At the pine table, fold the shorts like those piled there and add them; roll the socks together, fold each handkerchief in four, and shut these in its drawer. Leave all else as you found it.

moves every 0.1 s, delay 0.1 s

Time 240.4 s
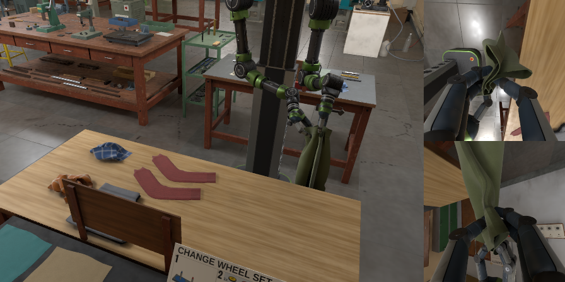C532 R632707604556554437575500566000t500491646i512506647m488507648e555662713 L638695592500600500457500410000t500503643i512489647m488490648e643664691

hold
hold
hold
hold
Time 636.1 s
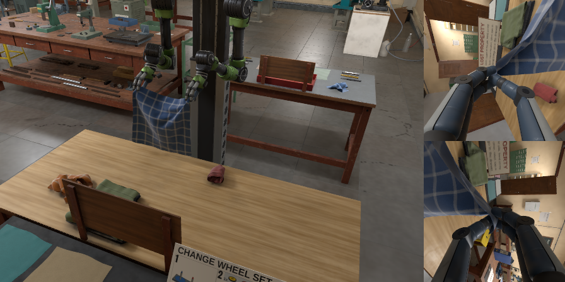C532 R412666636466536413486407467000t500497645i512503647m488503647e436669755 L480666610466537414513593534000t500499643i512496648m488499645e543669713

R502500506 L503500506
R503500510 L505501508
R504500512 L506501510
R504502514 L508502512
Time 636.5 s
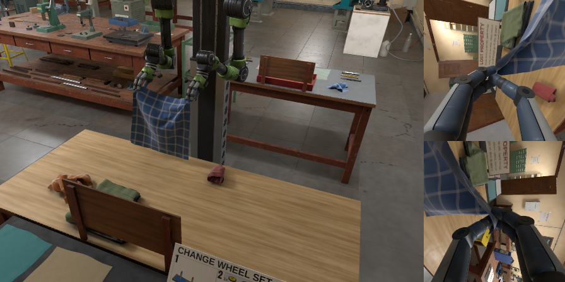C532 R413666638466536413486407467000t500497645i512503647m488503647e436669757 L481666612466537414513593534000t500499643i512496648m488499645e545669715

R504504516 L509504514
R505507518 L511507515
R505510519 L511511515
R503515512501500500500 L508516509
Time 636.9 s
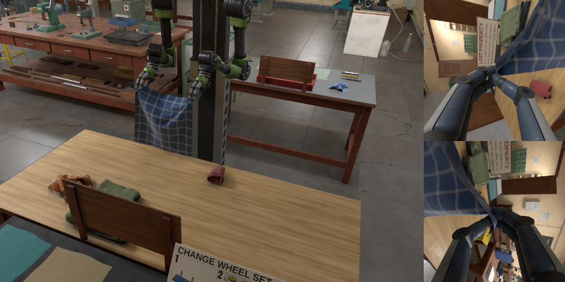C532 R415669643466536413486407467000t500497645i512503647m488503647e437667765 L485669616466537414513593534000t500499643i512496648m488499645e550668721

R500520502503500500500 L503520501502499499500
R496524491504500499500 L498523491503499498500
R493524484504500499500 L494524484504500498500
R492524480504500499500 L492524479504500499500
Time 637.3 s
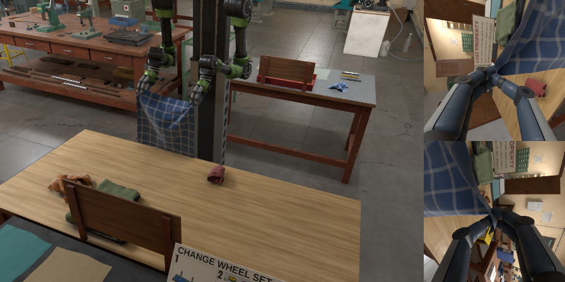C532 R414676642466539415486408463000t500497645i512503647m488503647e437668764 L485676614467539414515592537000t500499643i512496648m488499645e549668720

R492522479503500499500 L491523478503500499500
R492521479503500499500 L492521479503500499500
R492520478502500499500 L492520479
R492520478502500499500 L492519478502500499500
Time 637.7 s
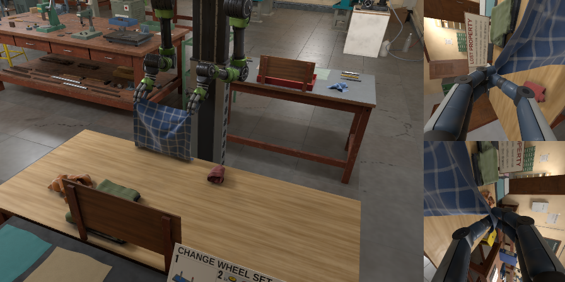C532 R411684634467543416485410460000t500497645i512503647m488503647e437669756 L482684606467543416516590540000t500499643i512496648m488499645e544669715

R492519477502500499500 L491519477502500499500
R491519476503500499500 L491519476503500499500
R491518476503500499500 L491519477
R491518477503500499500 L491518477503500499500
